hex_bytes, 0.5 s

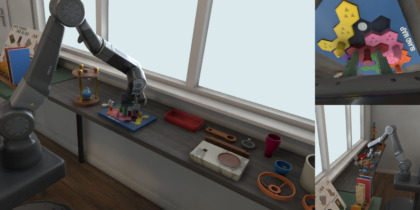R -86 568 1089, -13 91 38, -94 0 -34, 36. Base. Camera 604, 4 43 90, 100 -9 0

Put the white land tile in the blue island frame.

5ED8A96867F58147D8AC5800800800
